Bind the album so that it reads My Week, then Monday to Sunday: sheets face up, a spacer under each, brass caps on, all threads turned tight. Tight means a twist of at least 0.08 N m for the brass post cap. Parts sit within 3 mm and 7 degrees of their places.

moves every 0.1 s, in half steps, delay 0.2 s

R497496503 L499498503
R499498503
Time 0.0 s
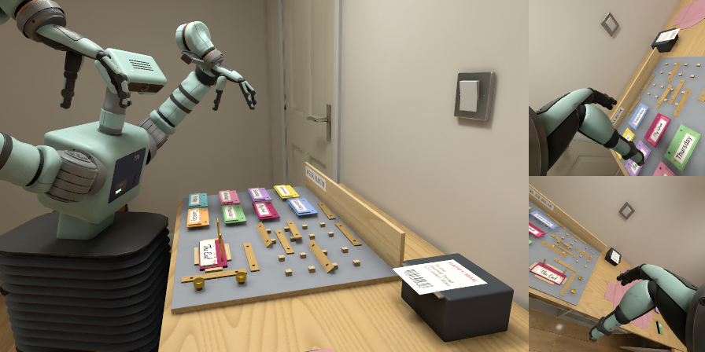C516 R434506391500600500599500489080t513490603i518589604m503590605e355508391 L480517490500600500401500511080t513510603i518411604m503410605e453492566

hold
Re500494494 Le503496501
Re495490491 L497498503e503492501
R497498503e492486490 L497498503e503490503
Re494484489 L499502503e505492502
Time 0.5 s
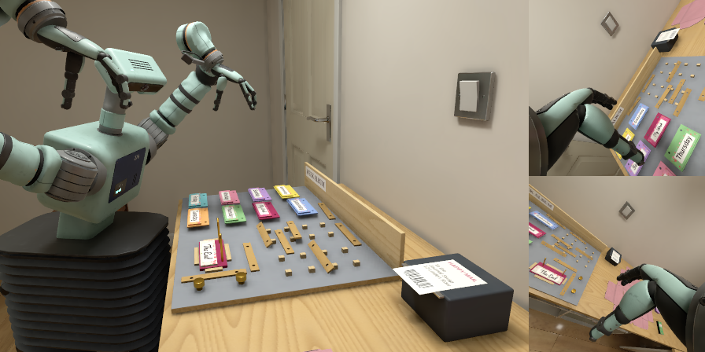C516 R435506391500600500599500489080t513490603i518589604m503590605e354507390 L480517490500600500401500511080t513510603i518411604m503410605e453491566

Re492482490 Le504488501
Re490478489 Le503486501
Re488474490 Le503484503
Re486470490 Le501482504
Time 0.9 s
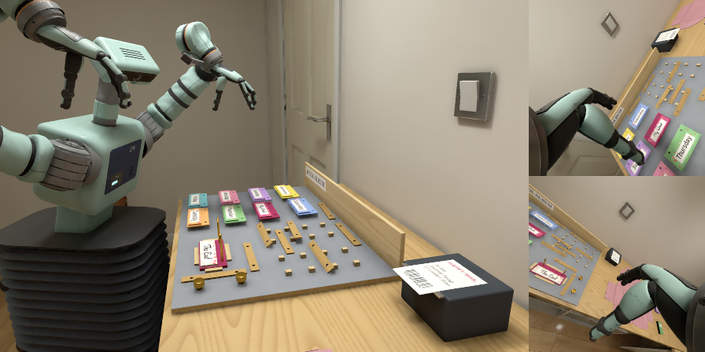C516 R435506391500600500599500489080t513490603i518589604m503590605e351503389 L480518490500600500401500511080t513510603i518411604m503410605e453488567

Re486468492 Le501480502
Re485466493 Le501480502
Re485464493 Le501480502
Re485462495 Le500480500
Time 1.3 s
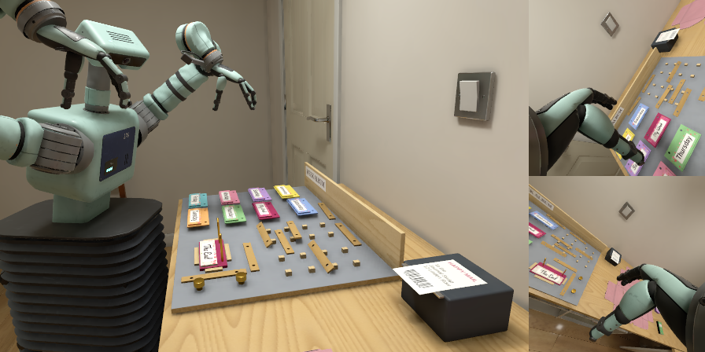C516 R435506391500600500599500489080t513490603i518589604m503590605e346496387 L480518490500600500401500511080t513510603i518411604m503410605e453482568

Re487462494 Le500482500
Re487462494 Le500482500
Re488460496 Le498480501
Re490462495 Le498482501
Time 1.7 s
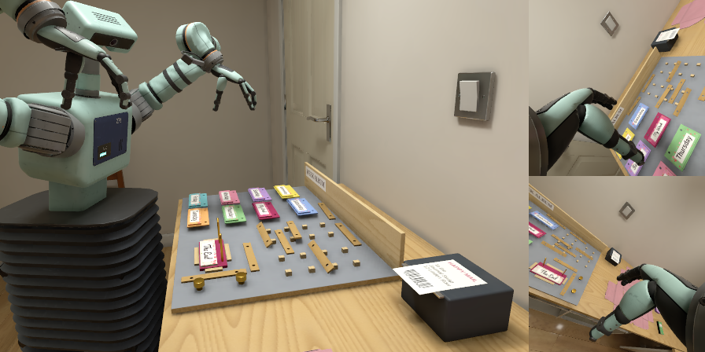C516 R435506391500600500599500489080t513490603i518589604m503590605e343487386 L480518490500600500401500511080t513510603i518411604m503410605e452477568

Re492462495 Le499484498
Re492460496 Le497482499
Re494462496 Le497482499
R497496503e494464496 L497496503e497484499
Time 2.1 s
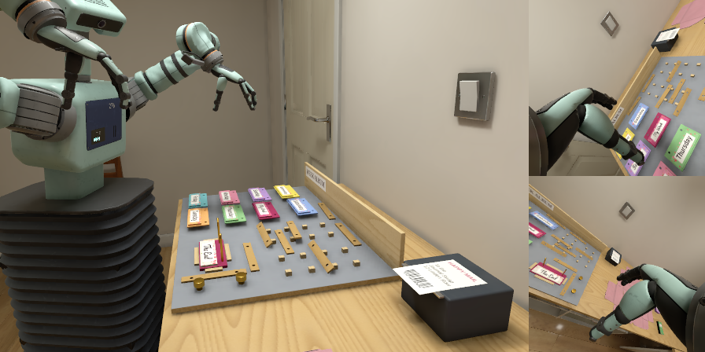C516 R435506391500600500599500489080t513490603i518589604m503590605e340479386 L480518490500600500401500511080t513510603i518411604m503410605e451473568

Re496464495 Le499486498
Re496462495 Le499486498
Re498464494 Le497484499
Re500472496 Le499488498
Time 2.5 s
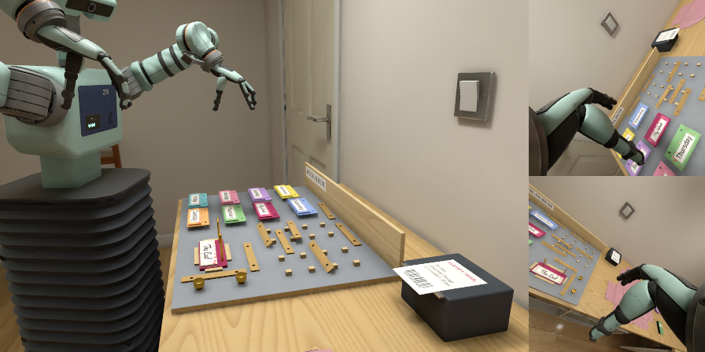C516 R435506391500600500599500489080t513490603i518589604m503590605e339470385 L480518490500600500401500511080t513510603i518411604m503410605e451469568

R497494503e501480497 Le499492498
Re499486498 L499496503e499494498
Le499494498
hold
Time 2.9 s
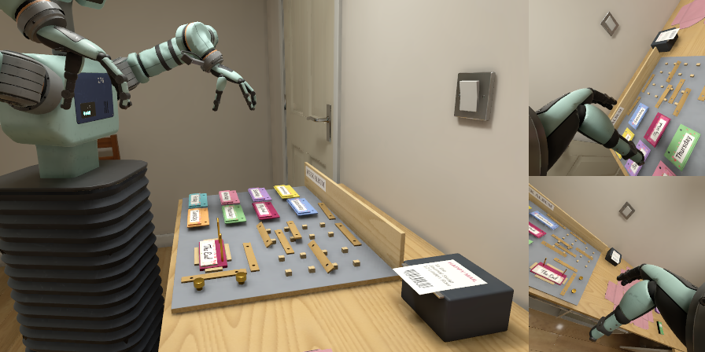C516 R434506392500600500599500489080t513490603i518589604m503590605e338465384 L480518490500600500401500511080t513510603i518411604m503410605e450467568

hold
hold
hold
hold
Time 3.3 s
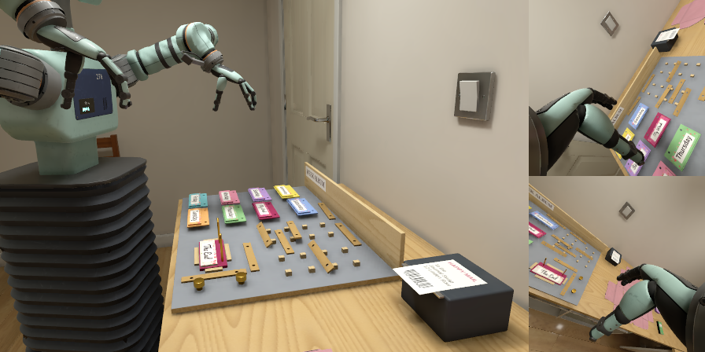C516 R434506392500600500599500489080t513490603i518589604m503590605e338464384 L480518490500600500401500511080t513510603i518411604m503410605e450466568

B500499501
B501492506
B502482514
L498496494 B503471523
B505461531
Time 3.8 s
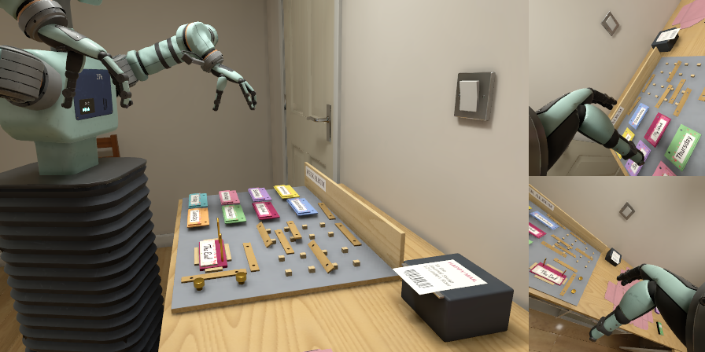C516 R436505392500600500600500490080t513490603i518589604m503590605e341464380 L480517491500600500400500510080t513510603i518411604m503410605e449466566

B507452537
B508445543
B508441547
B508439548
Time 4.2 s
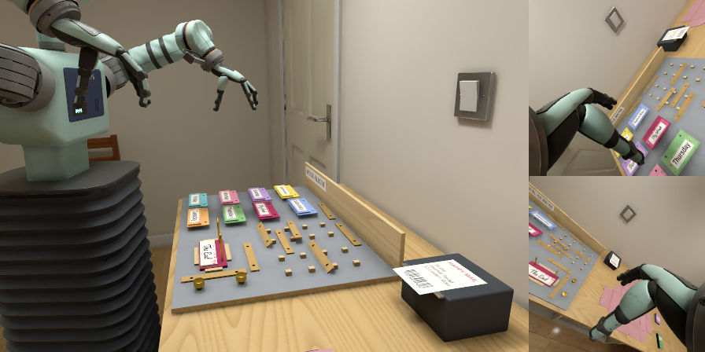C516 R448506380500600500600500500080t513490603i518589604m503590605e357464358 L482517484500600500400500500080t513510603i518411604m503410605e443466555

B509438549
B509440548
B508444544
B507450539
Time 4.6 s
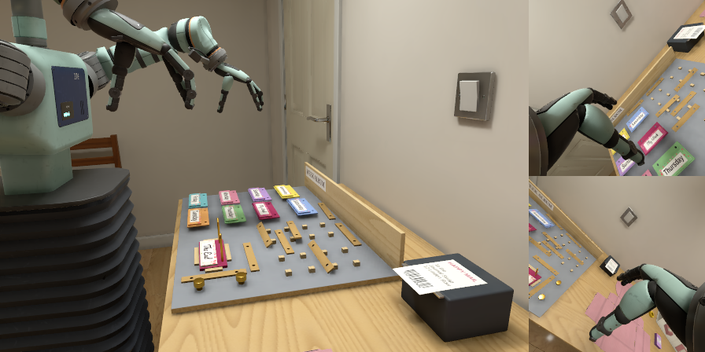C516 R468506367500600500599500515080t513490603i518589604m503590605e381464332 L486517474500600500401500485080t513510603i518411604m503410605e437466540

R496494506 B506457534
B504466527
B503476519
B502487510
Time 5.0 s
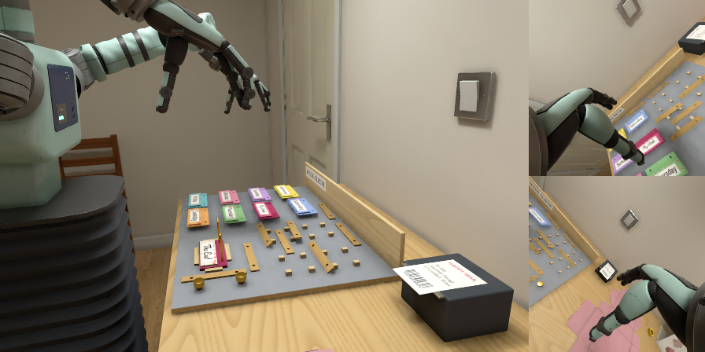C516 R487507358499600500596500528080t513490603i518589604m503590605e401464316 L491518467500600500404500472080t513510603i518411604m503410605e433466529

hold
hold
hold
hold
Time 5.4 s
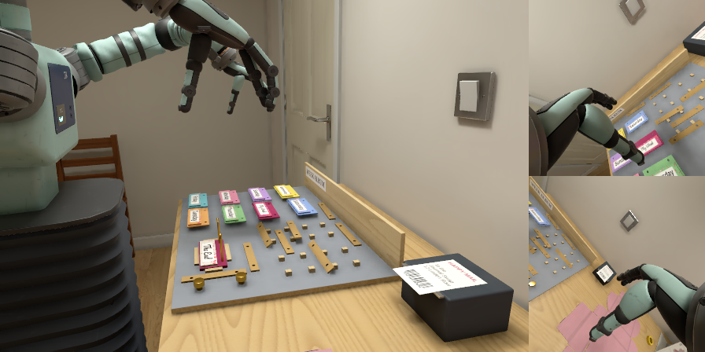C516 R489506358500600500596500529080t513490603i518589604m503590605e404464313 L492517467500600500404500471080t513510603i518411604m503410605e433466527

hold
E501502
E512518
E529545
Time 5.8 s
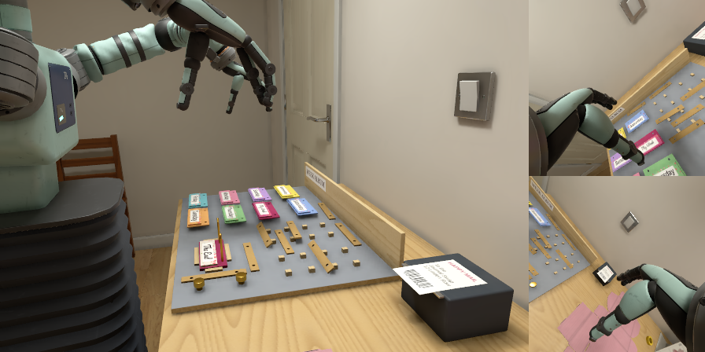C516 R489506358500600500596500529080t513490603i518589604m503590605e404464313 L491517467500600500404500471080t513510603i518411604m503410605e434466526

E544569
E548576
E538559
hold
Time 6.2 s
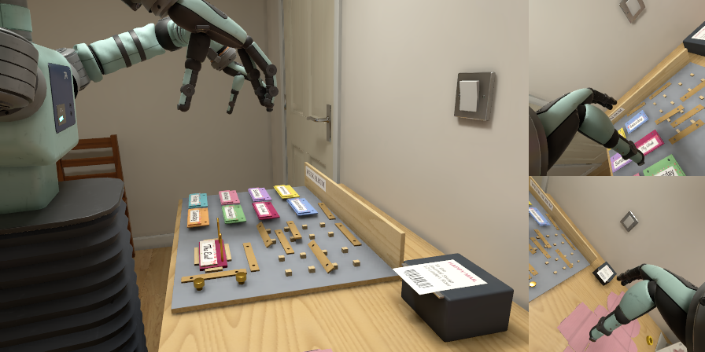C516 R489506358500600500596500529080t513490603i518589604m503590605e404464313 L491517467500600500404500471080t513510603i518411604m503410605e433466526

hold
hold
hold
hold
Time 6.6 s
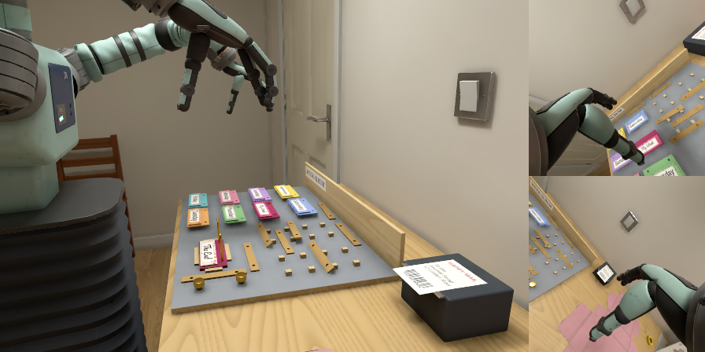C516 R489506358500600500596500529080t513490603i518589604m503590605e404464313 L492517467500600500404500471080t513510603i518411604m503410605e434466526

hold
hold
Rt506503501i500503499m500501500
Rt531522501i501508497m500508499
Rt549548489i503521488m500521494
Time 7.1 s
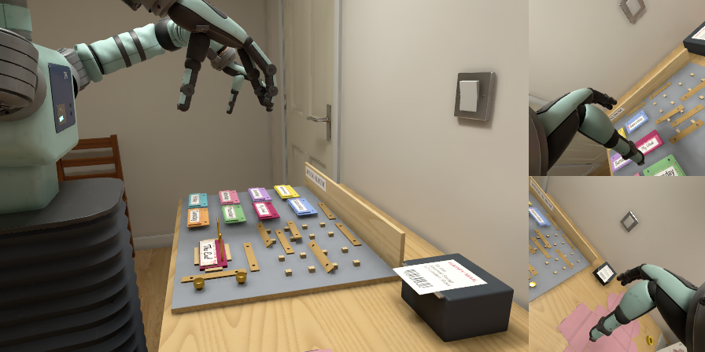C516 R489506358500600500596500529080t514490604i518590604m503590605e404464313 L491517467500600500404500471080t513510603i518411604m503410605e434466526

Rt543570472i504526481m500528489
Rt510575460i504523481m500525486
Rt486555468m500518486
Rt485528484i501504496m500508493
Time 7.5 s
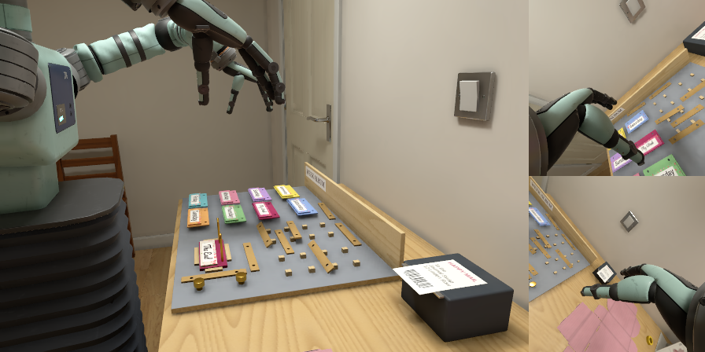C516 R489506358500600500596500529047t567556581i521614589m503618596e404464313 L491517467500600500404500471080t513510603i518411604m503410605e434466526

Rt492509495i500502498m500501499
Rt495498505i501495505m500480513
Rt490491511i502485511m501432512
Rt483486513i502479514m501413478
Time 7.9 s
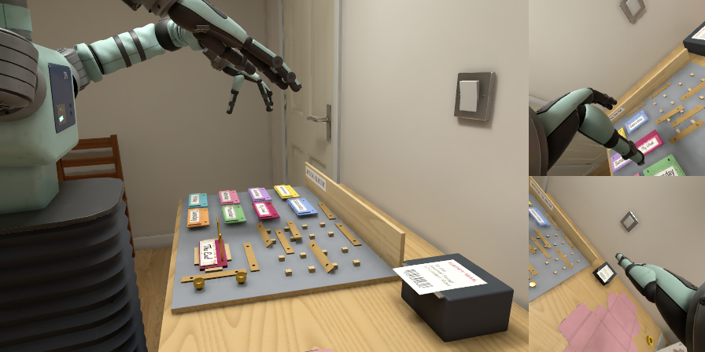C516 R489506358500600500596500529025t552583565i522617585m503624590e404464313 L491517467500600500404500471080t513510603i518411604m503410605e434466526

Rt481487510i502487509m501435454
Rt485491504i501492504m500473457
Ri500493503
Rt497498499m500500494
